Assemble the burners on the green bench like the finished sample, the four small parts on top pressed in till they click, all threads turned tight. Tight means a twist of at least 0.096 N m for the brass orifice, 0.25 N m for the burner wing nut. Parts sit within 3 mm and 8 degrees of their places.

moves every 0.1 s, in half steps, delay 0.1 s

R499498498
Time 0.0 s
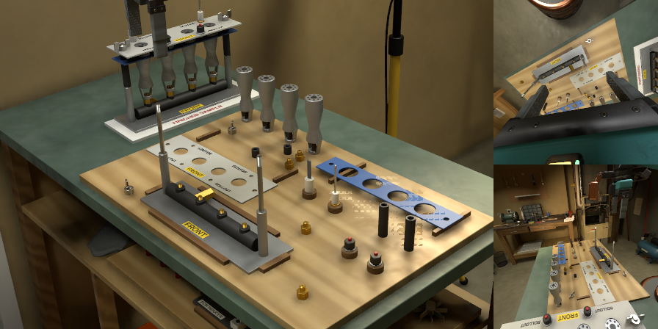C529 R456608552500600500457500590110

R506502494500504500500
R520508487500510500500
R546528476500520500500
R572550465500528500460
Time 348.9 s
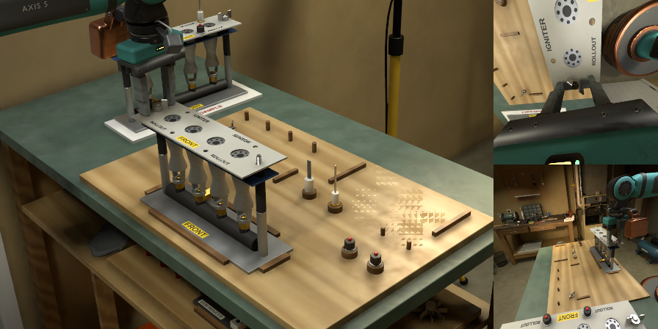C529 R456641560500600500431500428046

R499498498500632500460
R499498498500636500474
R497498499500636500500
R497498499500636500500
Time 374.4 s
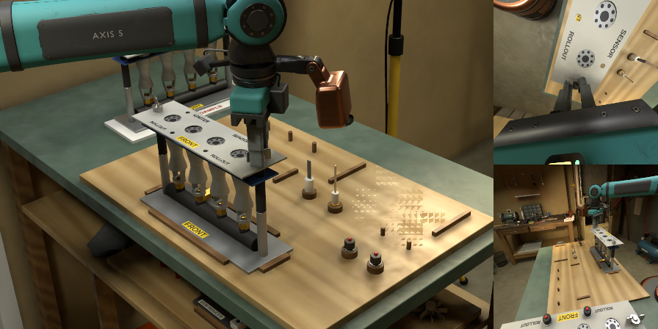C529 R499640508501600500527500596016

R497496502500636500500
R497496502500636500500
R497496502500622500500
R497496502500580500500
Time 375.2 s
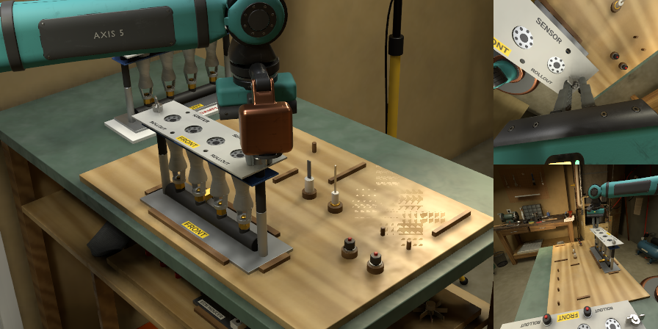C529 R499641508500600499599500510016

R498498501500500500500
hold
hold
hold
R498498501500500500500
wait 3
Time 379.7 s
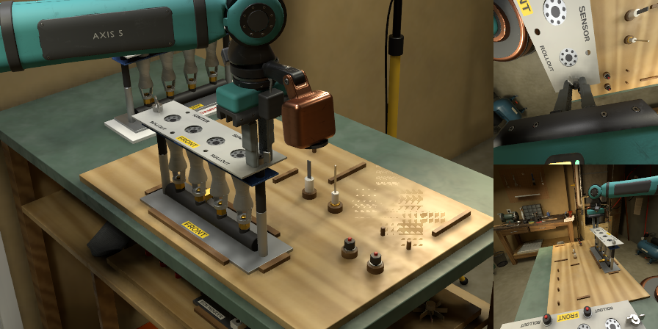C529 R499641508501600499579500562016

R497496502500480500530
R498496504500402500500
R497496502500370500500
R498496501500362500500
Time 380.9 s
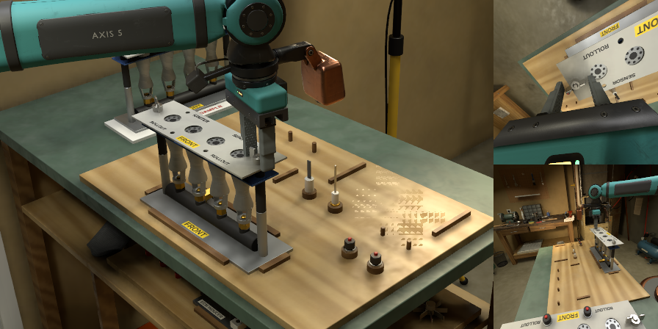C529 R499641508501600500457501590046

R497498499501368502500
R497498499502366499500
R497498499502366499500
R498498501500408500500
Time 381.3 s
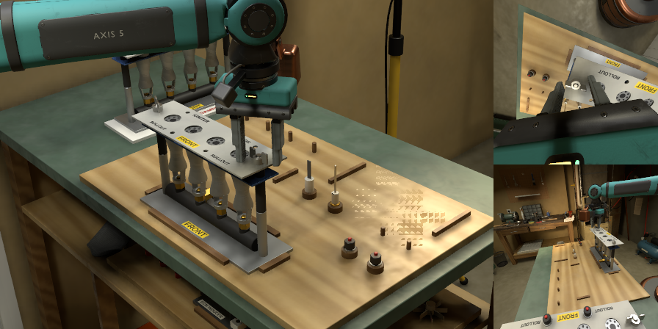C529 R499641508500600500402500521046

R498498501500494500500
R498498501500576500460
R496498500500624500460
R496498500500634500462
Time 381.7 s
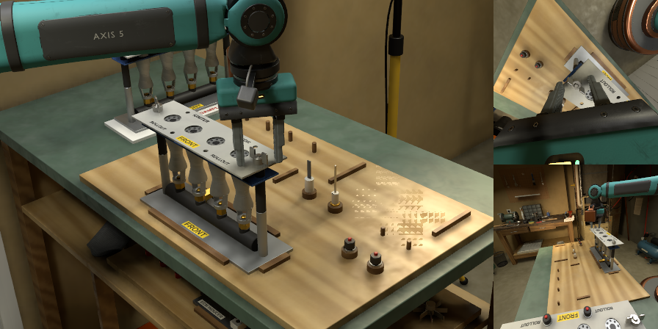C529 R499641508500600501400500500038

R498498501500634500500
R498498501500632500500
R498498501500630500500
R498498501499630498500
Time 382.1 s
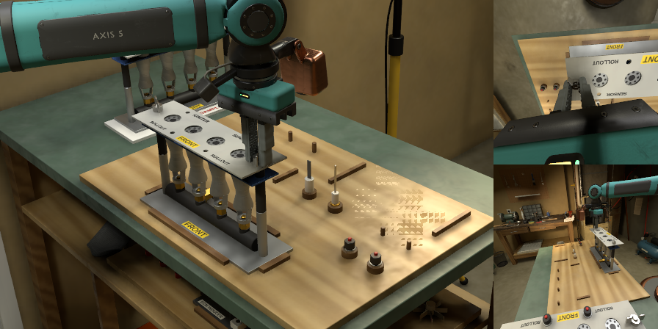C529 R499641508500600500432500574016

R498498501499628498500
R498498501499630498500
R498498501500632500500
R498498501500634500500
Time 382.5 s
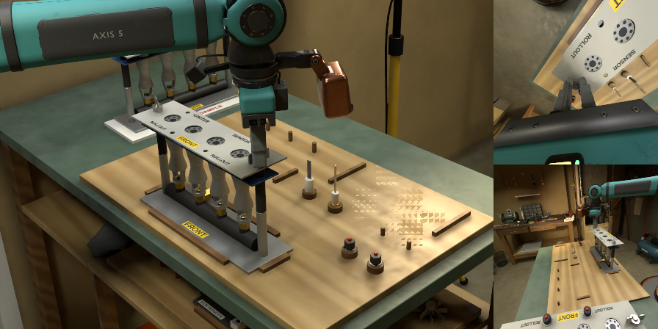C529 R499641508501600500505500600016

R498498501500634500500
R498496501500636500500
R498496501500636500500
R497496502500626500500
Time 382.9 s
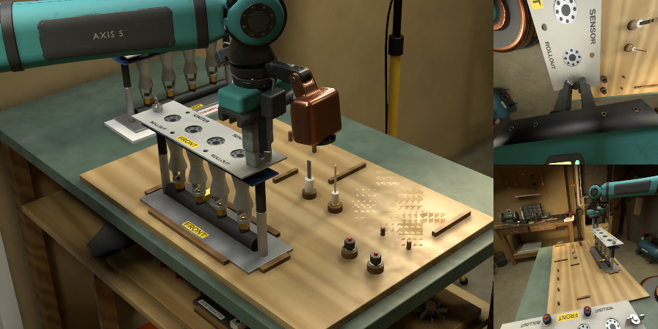C529 R499641508500600500577500564016

R498496501500584500500
R498496501500540500500
hold
hold
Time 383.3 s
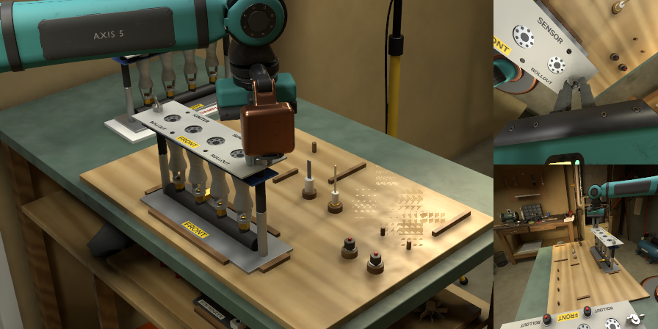C529 R499641508500600500599500511016

R498496501500500500530
R498496501500502500500
R498496501500496500500
R498498501500460500500
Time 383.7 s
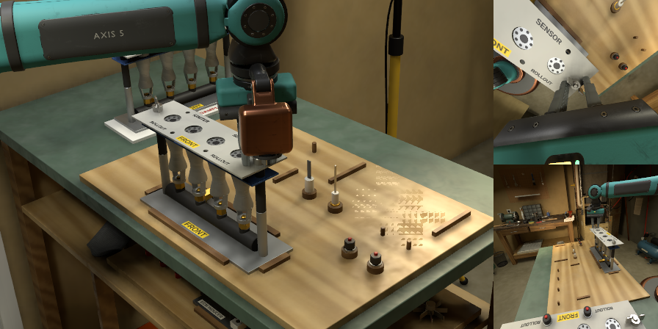C529 R499641508500600500600500510039

R496498500500420500500
R497498499500390500500
R497496499500380500500
R498496501499378498500
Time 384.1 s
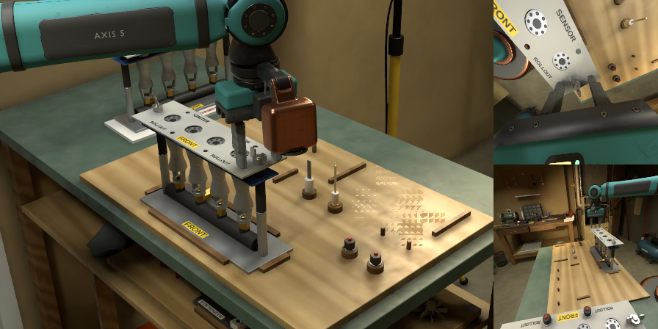C529 R499641508500600500593500538046

R498498501499378498500
R497498502500380500500
R497498499500380500500
R497498499500380500500
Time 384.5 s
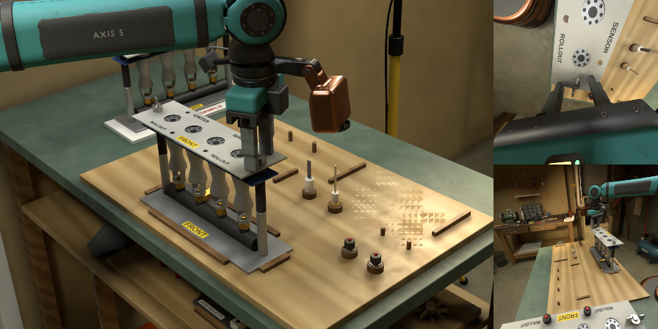C529 R499641508501600499533501594046

R497498499502378499500
R497496499502378499500
R498498501500380500500
R498498501500380500500
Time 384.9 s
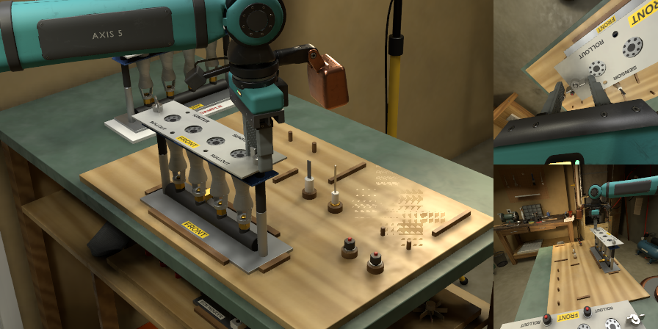C529 R499641508501600500460500592046

R497498502500380500500
R497498499501378502500
R497496499501378502500
R497498499500378500500
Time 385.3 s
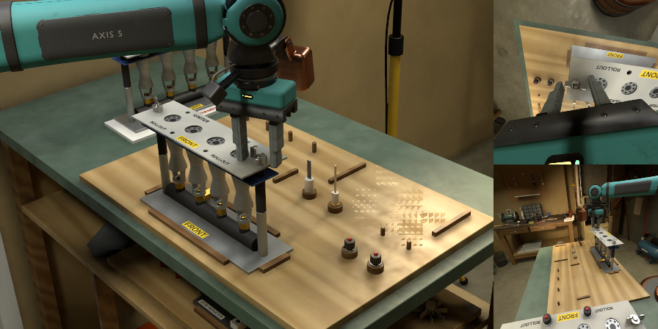C529 R499641508501600500409501540046

R498498501500394500500
R496498500500468500500
R498498501500552500460
R498498501500614500460
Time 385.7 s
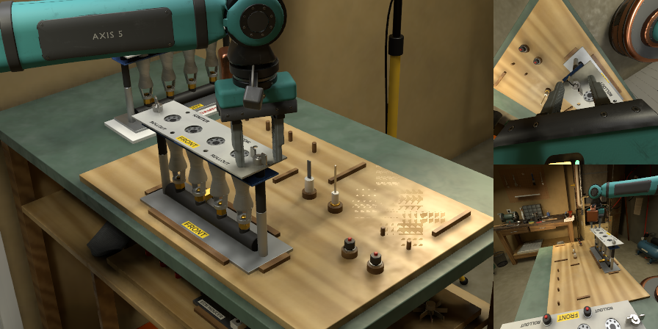C529 R499641508500600501402501481046

R498498501500632500460
R497498499500634500500
R497498499500632500500
R497498499499630498500
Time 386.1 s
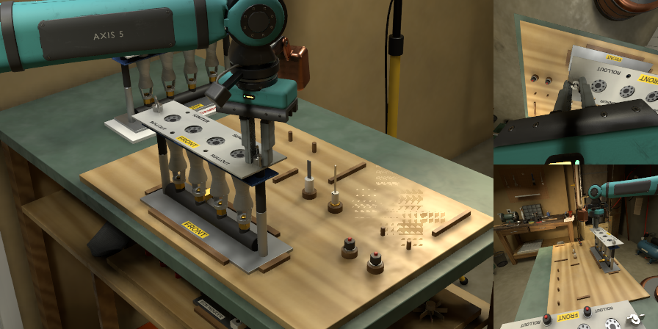C529 R499641508500600501414500552016

R497498499499630498500
R497498499499630498500
R496496500500630500500
R496496500500630500500
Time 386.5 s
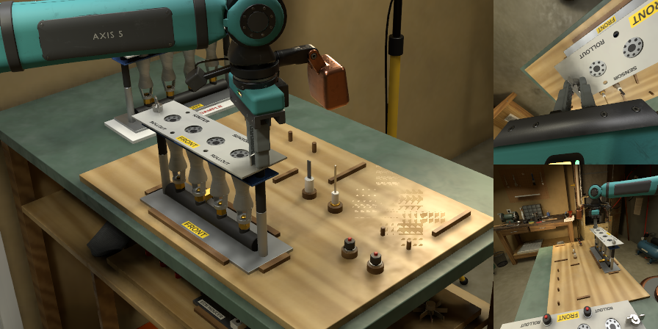C529 R499641508501600500478500597016

R496496500500632500500
R497496502500634500500
R497496502498636501500
R497496502498636501500
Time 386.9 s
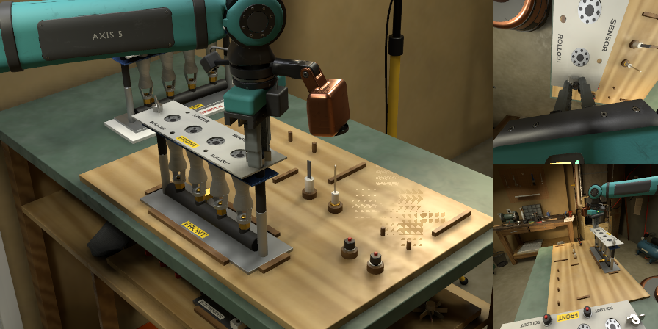C529 R499641508501600500546500589016

R497496502500634500500
R498496501500570500500
R498496501500478500530
R498496501500402500500
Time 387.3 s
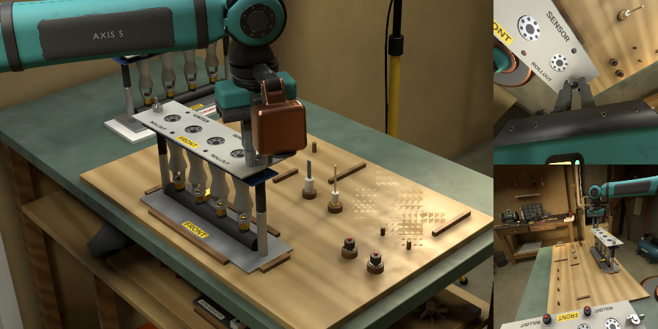C529 R499641508500600499597500522016

R498496501500370500500
R498498501500364500500
R497498499500364500500
R497498499500366500500
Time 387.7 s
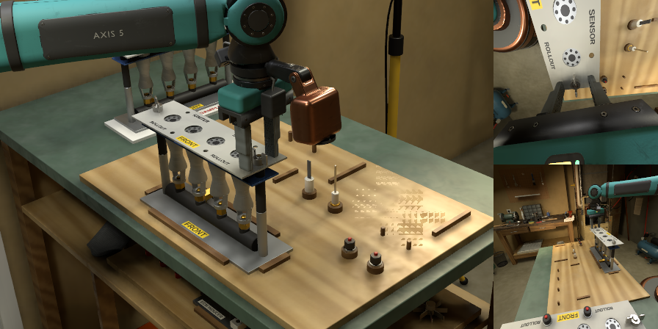C529 R499641508500600499570500571046

R497498499500368500500
R497498502500370500500
R497498502500370500500
R498496501502370499500
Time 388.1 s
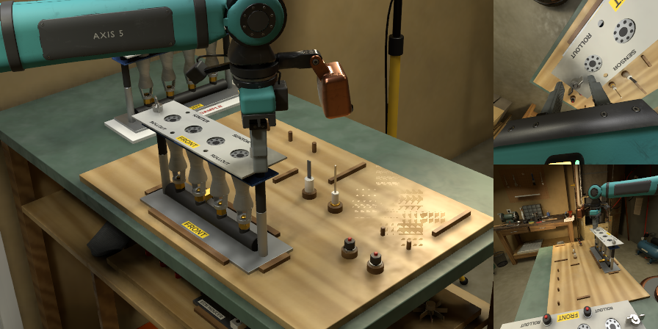C529 R499641508501600499485501599046

R497496499502370499500
R497498499500370500500
R497498499500368500500
R498498501500366500500
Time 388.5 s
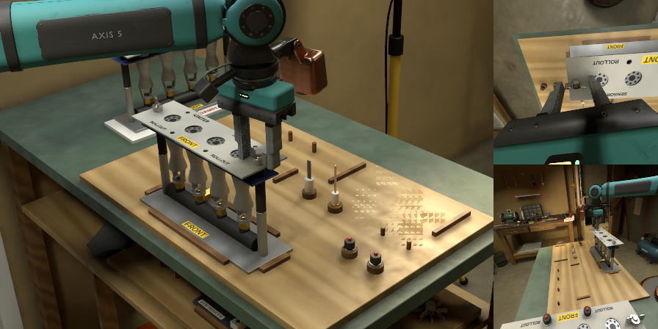C529 R499641508501600500419501558046

R498498501501366502500
R498498501501408502500
R497498499500494500500
R497498499500576500460
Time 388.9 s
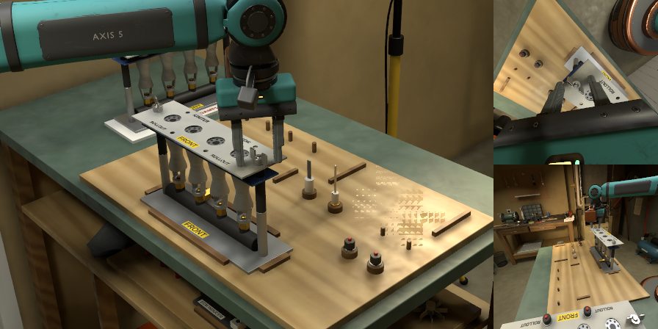C529 R499641508500600501400500490046

R496498500500624500460
R498498501500634500469
R498498501500634500500
R498498501500632500500
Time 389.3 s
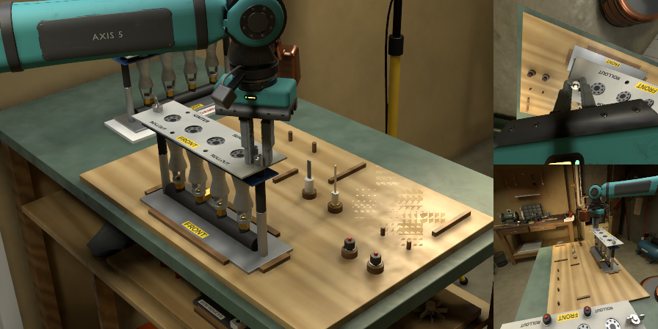C529 R499641508500600501409500541016

R498498501500630500500
R498498501500630500500
R498498501500628500500
R498498501499630498500
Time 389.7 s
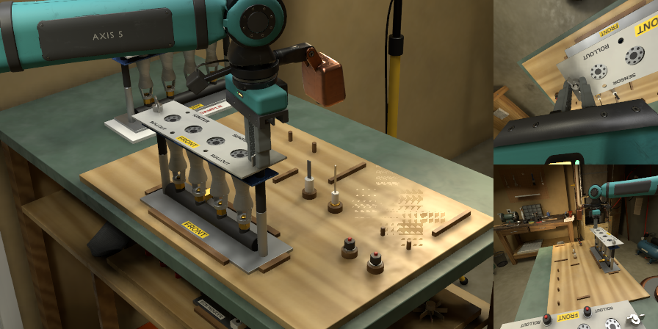C529 R499641508500600500466500594016

R498498501499632498500
R498498501500634500500
R498498501500636500500
R498498501500636500500
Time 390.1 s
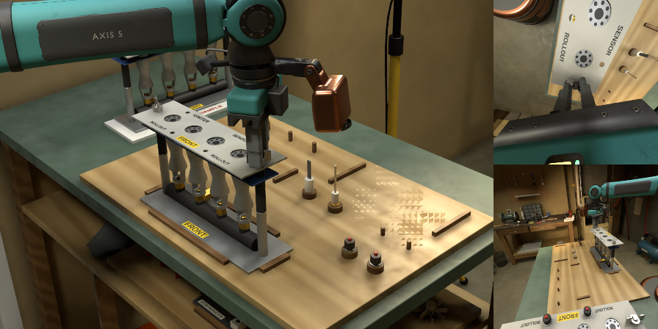C529 R499641508501600500545500589016

R498498501500636500500
R498498501500630500500
R498496501500614500500
R498496501500594500500
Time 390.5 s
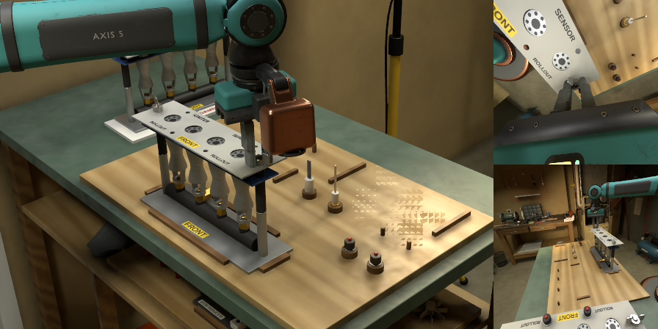C529 R499641508500600500596500527016

R498496501500582500500
R498496501500572500500
R498496501500548500500
R498496501500524500500
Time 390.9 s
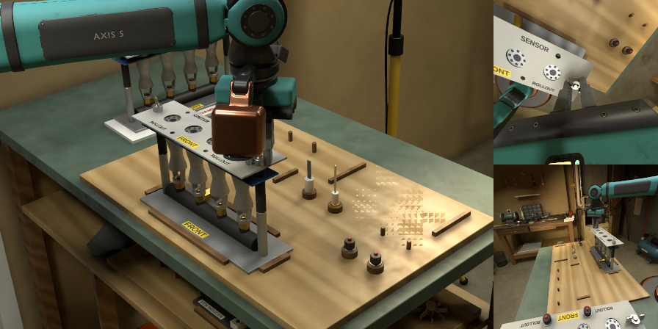C529 R499641508500600499596500473016

hold
hold
R498496501500506500500
R498496501500526500500
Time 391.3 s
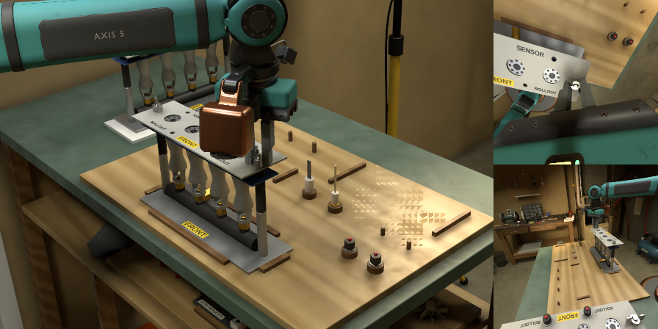C529 R499641508500600499593500464016

R498496501500548500500
R498496501500544500500
R498496501500526500500
hold
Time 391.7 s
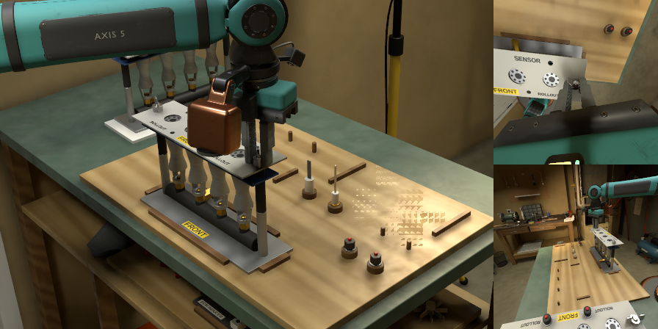C529 R499641508500600499586500448016

hold
hold
R498496501500504500530
hold
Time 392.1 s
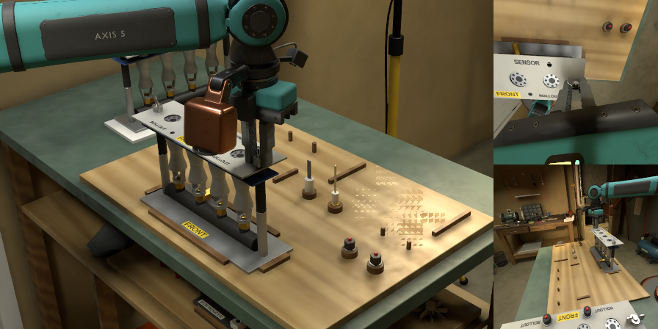C529 R499641508499600499583500444016

hold
hold
hold
hold
R498486501500496500500
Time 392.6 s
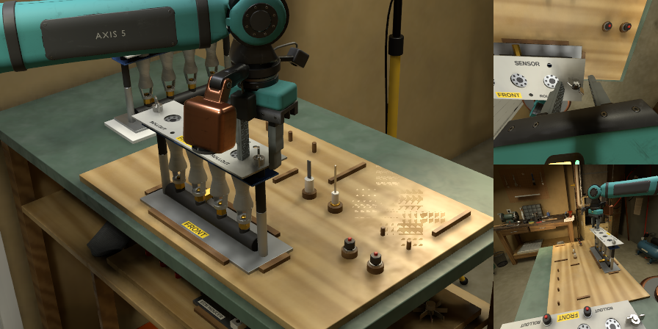C529 R499641508499600499582500442046

R502462499500492500500
R514446501500474500500
R534448498502446499500
R554468500502416499486
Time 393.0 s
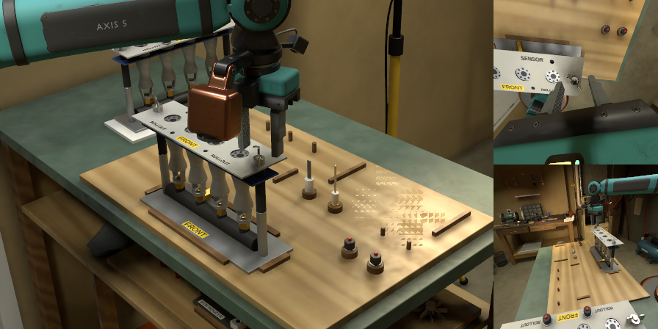C529 R500635508499600499587500450046

R566494497500398500500
R570516499500390500500
R572534498500388500500
R570550499502388499500
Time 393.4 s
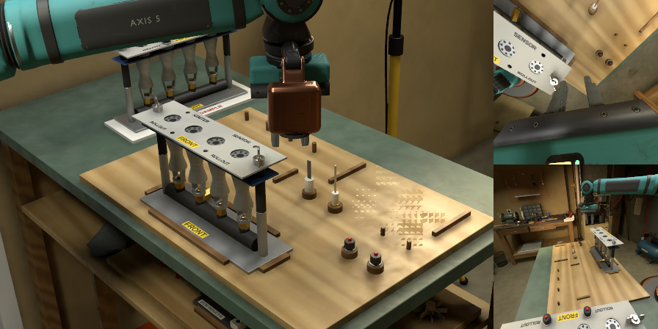C529 R512634508499600499600501509032

R569564498502390499500
R566582497501394497500
R563598496501400497500
R555614497501412497500
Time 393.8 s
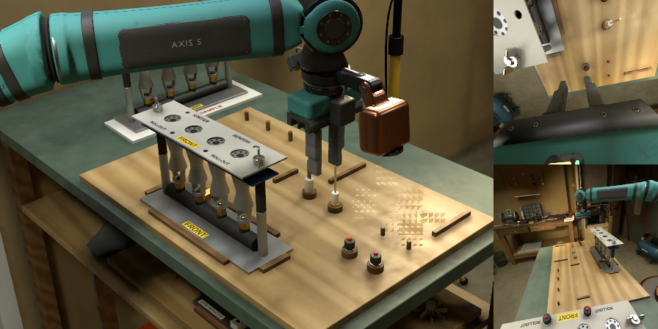C529 R525647507500600500572500569032

R544624499500430500500
R528614499500452500500
R514590501500472500500
R503556501
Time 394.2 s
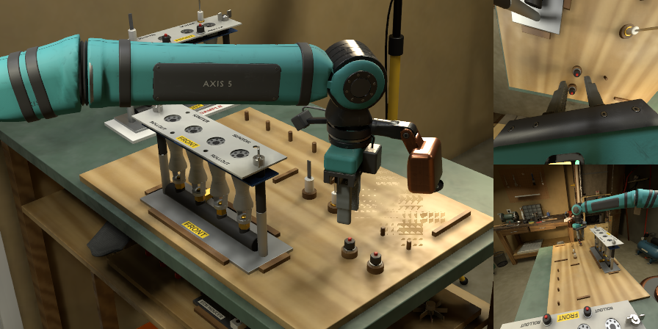C529 R532666507499600500540501592032

hold
hold
R498498501
hold
hold
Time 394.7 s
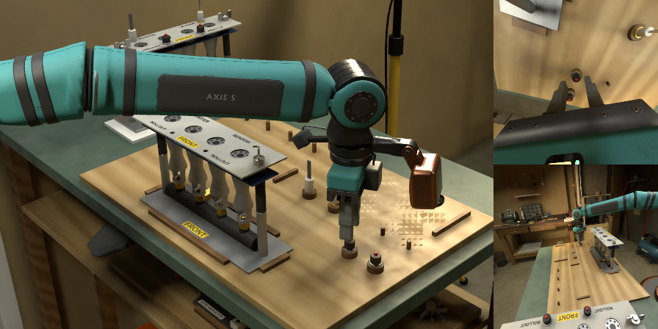C529 R533673507500600500535500594032

R498514501
R499530503
R499538503
R499532503
R497518502
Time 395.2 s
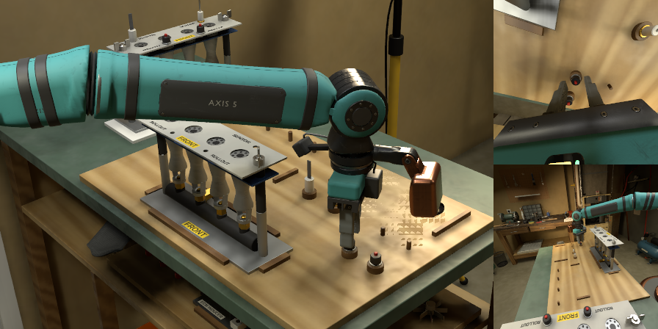C529 R533678507500600500535500594032

hold
hold
R497496499499500498468
hold
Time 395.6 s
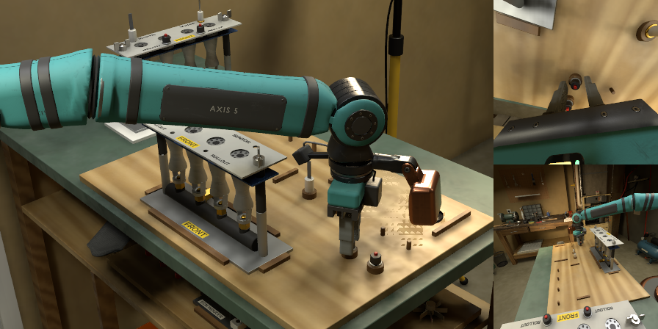C529 R533680507500600500535500594032

hold
hold
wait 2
R498474501
R498446501
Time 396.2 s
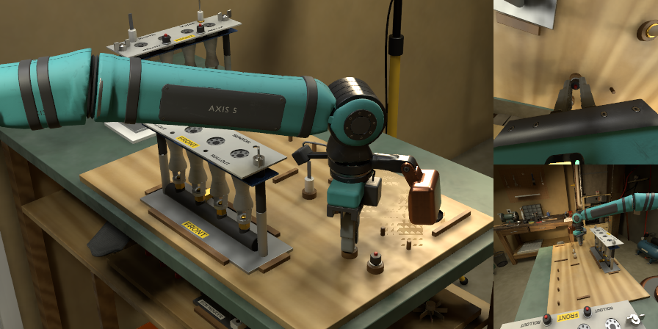C529 R533680507500600500535500594015

R497404502
R492374502
R479358508
R461356517
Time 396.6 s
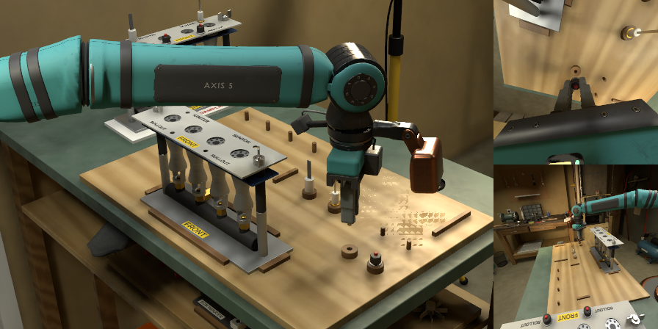C529 R533664507500600500535500594015

R438366529
R415378538
R395398548
R382416553
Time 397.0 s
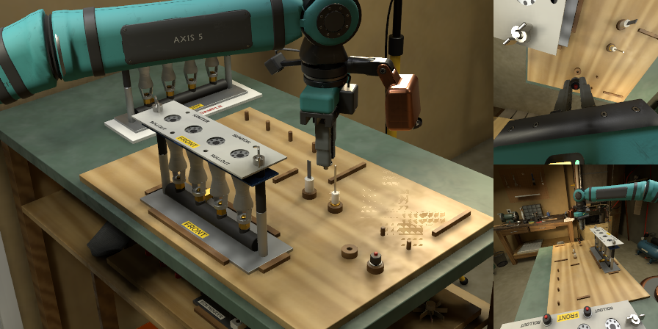C529 R522641512501600499535500594015

R373436557
R367450558
R362464561
R360476562
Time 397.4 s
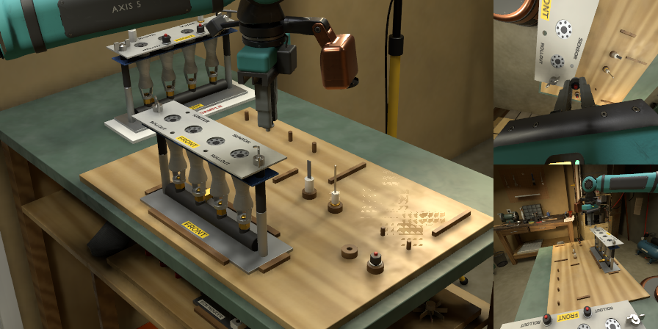C529 R500630522501600499535501594015

R360492562
R363504560
R378520554
R400530543
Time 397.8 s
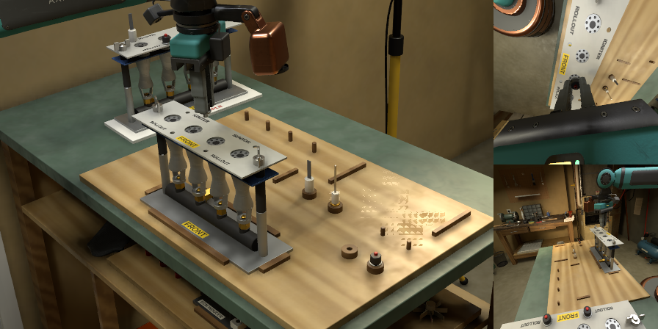C529 R475629533501600499535501594015

R433536529
R463534516
R485524507
R494512501
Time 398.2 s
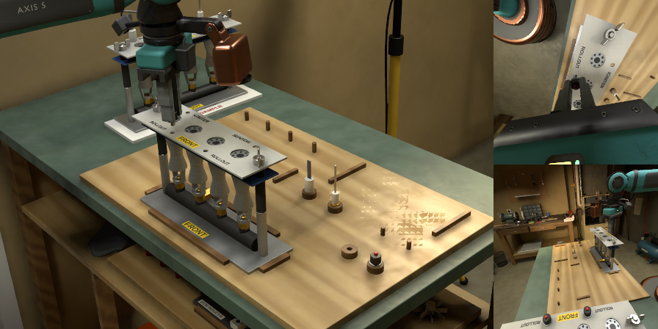C529 R464635538500600499535501594015

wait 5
R499498498
hold
hold
R498500497
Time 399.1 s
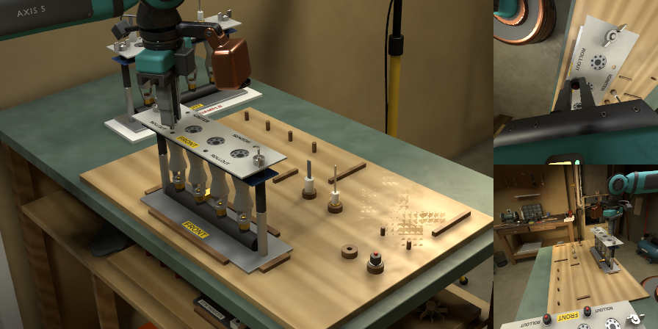C529 R464636538500600499535500594015

R500502496
R500506496
R499508498
R497510499
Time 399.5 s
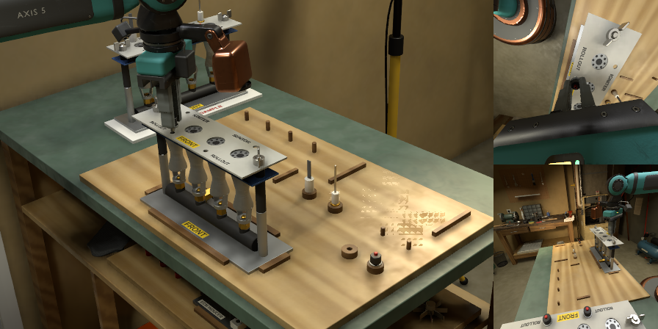C529 R464637538500600499535500594015

R497508499
R499508498
hold
hold
